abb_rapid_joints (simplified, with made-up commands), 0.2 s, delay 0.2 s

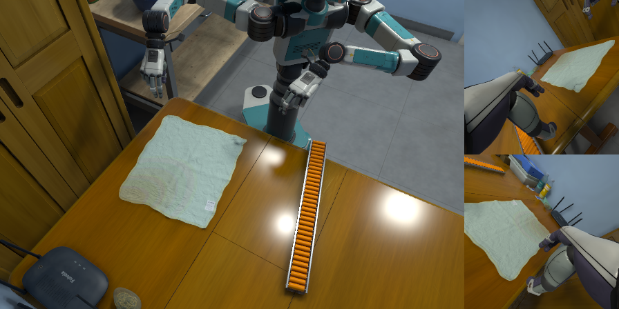R joints 96 147 -76 119 102 -56 -5, 189 -608 927, 8 -3 -100, 92 -38 9, 66, tips 15 7 122, 24 88 123, 6 88 123, -9 32 79, -18 32 71. L joints 98 16 -81 125 50 -62 56, 397 -193 919, 14 -27 -95, -45 84 -31, 66, tips 15 -7 122, 24 -88 123, 7 -88 123, -9 -32 78, -18 -32 70. Torso joints 239. Camera 1126 -614 1791, -55 16 -82, 27 96 0
T_ROB_R: MoveAbsJ [96.0,146.8,-76.5,119.2,102.2,-56.0,-5.1], v10, fine, tool0;
T_ROB_R: g_MoveTo 65.9;
T_ROB_R: Set_thumb [15.0,6.8,121.7];
T_ROB_R: Set_index [23.8,87.7,122.6];
T_ROB_R: Set_middle [6.3,87.8,122.5];
T_ROB_R: Set_ring [-8.7,31.7,78.9];
T_ROB_R: Set_little [-18.1,32.3,70.5];
T_ROB_L: MoveAbsJ [98.2,15.8,-81.4,125.3,49.7,-61.9,56.0], v10, fine, tool0;
T_ROB_L: g_MoveTo 66.0;
T_ROB_L: Set_thumb [14.6,-7.0,122.0];
T_ROB_L: Set_index [24.0,-88.1,122.8];
T_ROB_L: Set_middle [6.6,-87.9,122.8];
T_ROB_L: Set_ring [-9.0,-31.7,78.3];
T_ROB_L: Set_little [-18.0,-32.2,69.9];
Set_torso [239.1];

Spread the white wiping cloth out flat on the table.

Stop;
